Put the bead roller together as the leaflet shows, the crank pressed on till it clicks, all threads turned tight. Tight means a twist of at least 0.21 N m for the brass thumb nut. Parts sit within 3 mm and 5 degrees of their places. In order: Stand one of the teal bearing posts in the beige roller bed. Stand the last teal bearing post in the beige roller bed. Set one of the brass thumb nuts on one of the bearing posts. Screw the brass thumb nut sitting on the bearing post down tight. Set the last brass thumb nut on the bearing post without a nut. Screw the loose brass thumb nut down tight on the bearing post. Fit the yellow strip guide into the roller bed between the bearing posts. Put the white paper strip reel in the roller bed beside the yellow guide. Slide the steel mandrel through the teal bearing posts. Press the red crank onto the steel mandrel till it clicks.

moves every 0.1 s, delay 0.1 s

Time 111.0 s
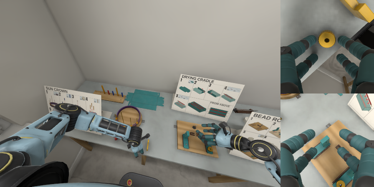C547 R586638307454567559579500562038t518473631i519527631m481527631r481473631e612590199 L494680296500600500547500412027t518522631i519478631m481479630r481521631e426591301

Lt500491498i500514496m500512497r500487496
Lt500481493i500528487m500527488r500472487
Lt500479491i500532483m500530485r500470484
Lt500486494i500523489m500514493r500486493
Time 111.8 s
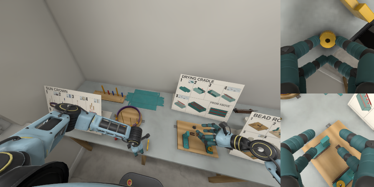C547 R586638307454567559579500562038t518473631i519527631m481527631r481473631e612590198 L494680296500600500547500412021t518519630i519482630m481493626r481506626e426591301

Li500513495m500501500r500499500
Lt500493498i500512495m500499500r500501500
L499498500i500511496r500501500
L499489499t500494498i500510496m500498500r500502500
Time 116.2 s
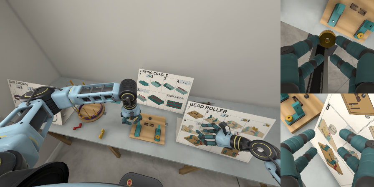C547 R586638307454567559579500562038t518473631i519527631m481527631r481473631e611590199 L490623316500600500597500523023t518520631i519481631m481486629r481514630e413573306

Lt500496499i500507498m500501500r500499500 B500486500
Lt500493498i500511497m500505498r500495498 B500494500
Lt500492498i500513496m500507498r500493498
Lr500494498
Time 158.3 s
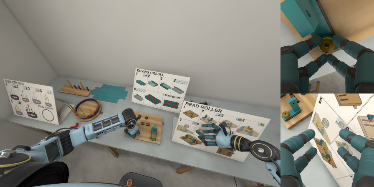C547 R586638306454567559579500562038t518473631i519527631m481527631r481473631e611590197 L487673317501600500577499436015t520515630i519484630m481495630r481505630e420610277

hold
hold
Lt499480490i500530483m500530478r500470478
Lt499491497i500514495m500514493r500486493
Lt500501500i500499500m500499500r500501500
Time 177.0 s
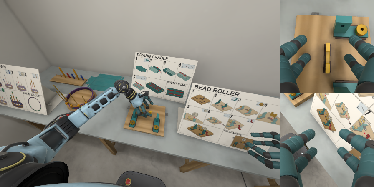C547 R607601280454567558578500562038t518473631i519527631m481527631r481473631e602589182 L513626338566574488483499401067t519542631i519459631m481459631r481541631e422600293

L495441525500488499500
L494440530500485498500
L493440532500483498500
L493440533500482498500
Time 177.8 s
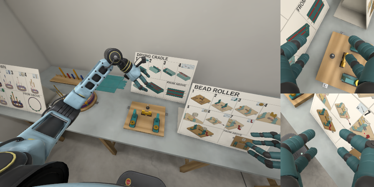C547 R607601280454567558578500562038t518473631i519527631m481527631r481473631e602589182 L509588359568572512518499402067t519542631i519458631m481458631r481542631e426586304

L493442533501483498500
L494445531501485498500
L494450528501487499500
L495459523501490499500
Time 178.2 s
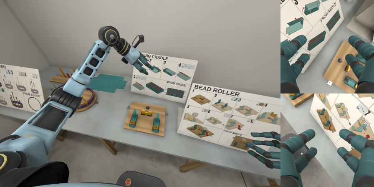C547 R607601280454567558578500562038t518473631i519527631m481527631r481473631e602589182 L508570370566571524535499406067t519542631i519458631m481458631r481542631e430576310

L495468518501493499500
L496480511
L497489505501498500500
hold
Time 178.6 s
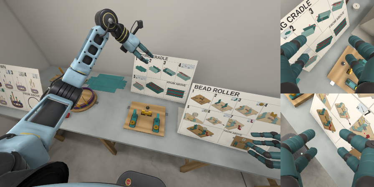C547 R607601280454567558578500562038t518473631i519527631m481527631r481473631e602589182 L507562375565571528540499409067t519542631i519458631m481458631r481542631e432570313

hold
hold
hold
Le493494500
Le484485500
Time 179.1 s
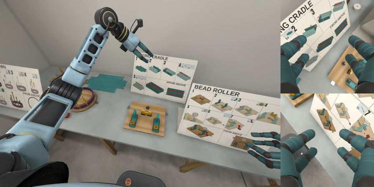C547 R607601280454567558578500562038t518473631i519527631m481527631r481473631e602589182 L506561375565571529541500409067t519542631i519458631m481458631r481542631e432570313

L499499499e477477499
Le476474498
Le477472497
Le483478497
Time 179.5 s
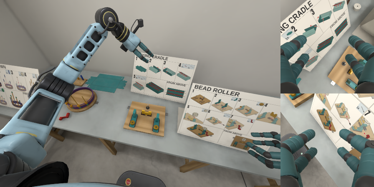C547 R607601280454567558578500562038t518473631i519527631m481527631r481473631e602589182 L507561375564571529541500409067t519542631i519458631m481458631r481542631e425561312

hold
hold
hold
hold
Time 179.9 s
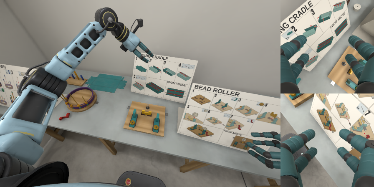C547 R607601280454567558578500562038t518473631i519527631m481527631r481473631e602589182 L507561375565571529541500409067t519542631i519458631m481458631r481542631e422558312

hold
B502499497
B506494486
B512487472
B518480458
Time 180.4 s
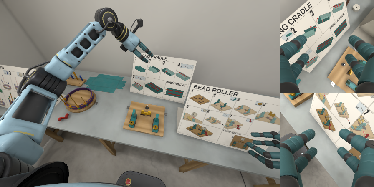C547 R607600280454567558578500562038t518473631i519527631m481527631r481473631e605589182 L507561375565570529541500409067t519542631i519458631m481458631r481542631e426558314

B523475446
B527471436
B530467429
B531466426
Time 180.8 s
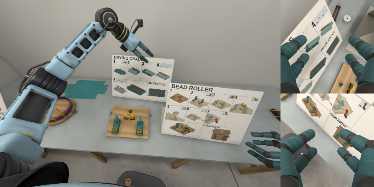C547 R607601280454567558578500562038t518473631i519527631m481527631r481473631e604589181 L507562375565571529541499409067t519542631i519458631m481458631r481542631e427558315

B530466427
B528468431
B526471437
B522475447
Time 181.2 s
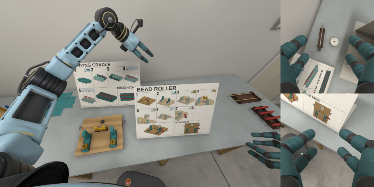C547 R607601280453567558578501562038t518473631i519527631m481527631r481473631e602589180 L506561374565571529541500409067t519542631i519458631m481458631r481542631e425558314

B517481459
B512488473
B506495488
hold
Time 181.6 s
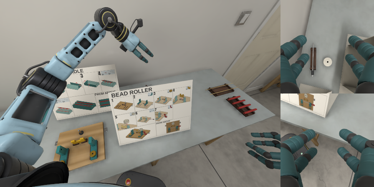C547 R606601280453567558578501562038t518473631i519527631m481527631r481473631e601589182 L506561374564571529541500409067t519542631i519458631m481458631r481542631e421558311

hold
hold
hold
hold
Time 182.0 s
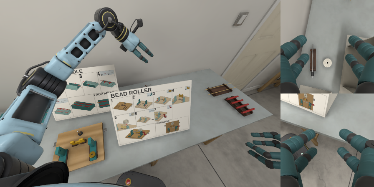C547 R607601280454567558578500562038t518473631i519527631m481527631r481473631e603589182 L507561375565571529541500409067t519542631i519458631m481458631r481542631e423558312

hold
hold
hold
hold
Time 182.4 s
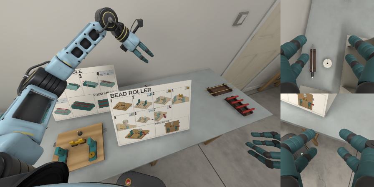C547 R607601280454567558578500562038t518473631i519527631m481527631r481473631e602589182 L507561375565571529541500409067t519542631i519458631m481458631r481542631e422558312

hold
L499510499
L499522498
L499538498
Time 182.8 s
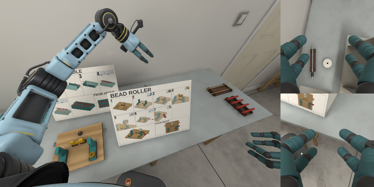C547 R607601280454567558578500562038t518473631i519527631m481527631r481473631e602589182 L506564375565571529541500409067t519542631i519458631m481458631r481542631e421559311

L499548498
L498557498
L498562499
L499565498
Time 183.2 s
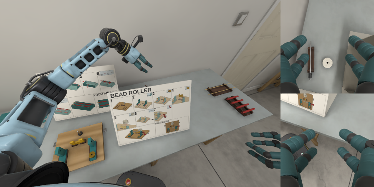C547 R607601280454567558578500562038t518473631i519527631m481527631r481473631e602589182 L507578374565571529541500409067t519542631i519458631m481458631r481542631e419565310

L499566498500501500500
L499567497
L498566497
L498566498
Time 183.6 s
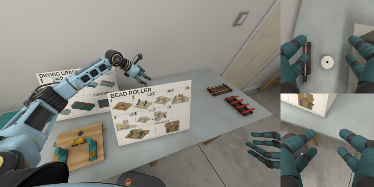C547 R607601280454567558578500562038t518473631i519527631m481527631r481473631e602589182 L507603374565571528540499408067t519542631i519458631m481458631r481542631e417576306

L498565498
L499561498
L499555498
L498544498
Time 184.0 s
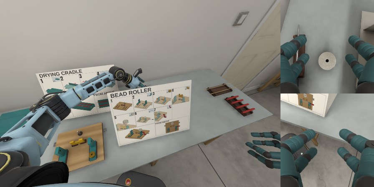C547 R607601280454567558578500562038t518473631i519527631m481527631r481473631e602589182 L506623374565571528540499408067t519542631i519458631m481458631r481542631e418583303

L498535498
L499522498
hold
hold
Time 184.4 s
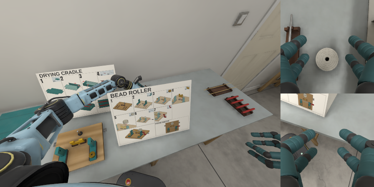C547 R607601280454567558578500562038t518473631i519527631m481527631r481473631e602589182 L506632374565571528540499408067t519542631i519458631m481458631r481542631e419586302

hold
hold
L499504499
L499510499
L499514499
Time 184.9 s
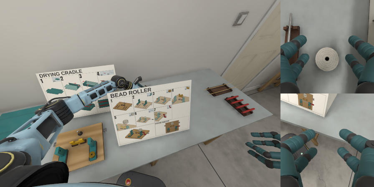C547 R607601280454567558578500562038t518473631i519527631m481527631r481473631e602589182 L506633374565571528540500408067t519542631i519458631m481458631r481542631e419587302

L499515499
L500515499
L500514499501500500500
L499512499
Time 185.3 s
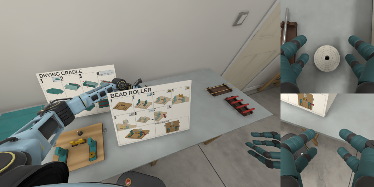C547 R607601280454567558578500562038t518473631i519527631m481527631r481473631e602589182 L506638374565571528540499408067t519542631i519458631m481458631r481542631e421589301

L499510499
hold
hold
hold
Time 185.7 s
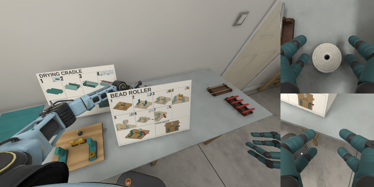C547 R607601280454567558578500562038t518473631i519527631m481527631r481473631e602589182 L506641374565571528540500408067t519542631i519458631m481458631r481542631e421590301

hold
Lm500508500r500492500
Lm500513501r500488501
Lm500510502r500491502
Lm500509502r500492502
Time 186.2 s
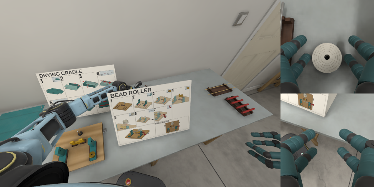C547 R607601280454567558578500562038t518473631i519527631m481527631r481473631e602589182 L506641374565571529540500408067t519542631i519458631m481463632r481537631e421590301

Lm500509501r500493502
Lm500510501
Lm500511500r500491501
Lr500490501
Lr500490500
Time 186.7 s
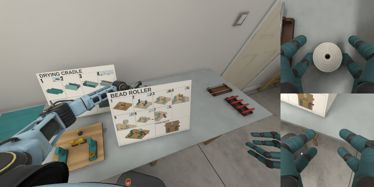C547 R607601280454567558578500562038t518473631i519527631m481527631r481473631e602589182 L506641374565571529540500408067t519542631i519458631m481468635r481533635e421590301

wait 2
L500490500
L500479500
L499463500
L499452499
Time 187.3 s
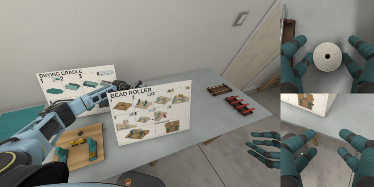C547 R607601280454567558578500562038t518473631i519527631m481527631r481473631e602589182 L506638374565571529540500408067t519542631i519458631m481468635r481533635e420588301

L499442499
L499437499
L500435499
L500434499
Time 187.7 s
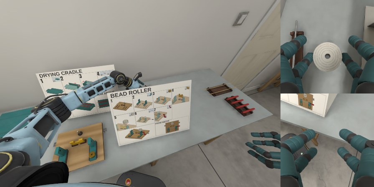C547 R607601280454567558578500562038t518473631i519527631m481527631r481473631e602589182 L506619374565570529540501408067t519542631i519458631m481468635r481533635e417581303

L500433499
L499433499
L499433499
L499433499
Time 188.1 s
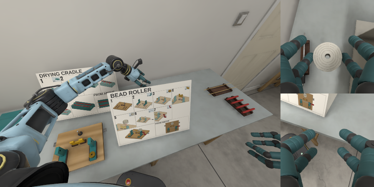C547 R607601280454567558578500562038t518473631i519527631m481527631r481473631e602589182 L506598374565571529540500408067t519542631i519458631m481468635r481533635e416573306

L500434499
L499436499
L499440499
L499446499
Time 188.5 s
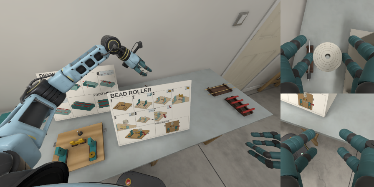C547 R607601280454567558578500562038t518473631i519527631m481527631r481473631e602589182 L506577374565571529540500408067t519542631i519458631m481468635r481533635e418565310

L499455499
L500465499
L500478499
L499488499
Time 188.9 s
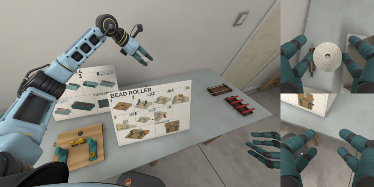C547 R607601280454567558578500562038t518473631i519527631m481527631r481473631e602589182 L506563374565571528540500408067t519542631i519458631m481468635r481533635e421559311

hold
hold
hold
hold
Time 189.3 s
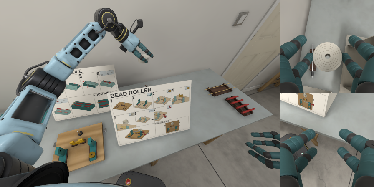C547 R607601280454567558578500562038t518473631i519527631m481527631r481473631e602589182 L506561374565571529540500408067t519542631i519458631m481468635r481533635e421558312

B499500503
B494499513
B488498528
B482496543
B477495554
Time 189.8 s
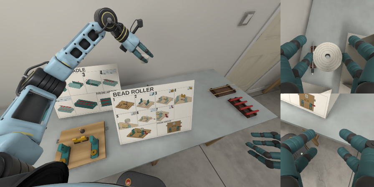C547 R607601279453567558578501562038t518473631i519527631m481527631r481473631e602589182 L506562373565571528540500408067t519542631i519458631m481468635r481533635e419558308

B472494563
B470494570
B469493574
B469493573
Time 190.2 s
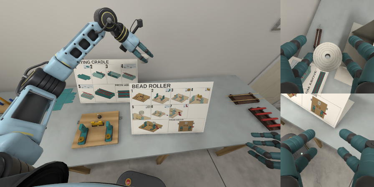C547 R607601280454567558578500562038t518473631i519527631m481527631r481473631e603589183 L506561374565571529540500408067t519542631i519458631m481468635r481533635e419558308

B470494569
B473495563
B477495554
B482496542
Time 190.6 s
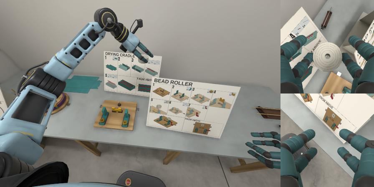C547 R607601280454567558578500562038t518473631i519527631m481527631r481473631e603589184 L506561374565570529540500408067t519542631i519458631m481468635r481533635e420558309

B488498528
B495499513
hold
hold
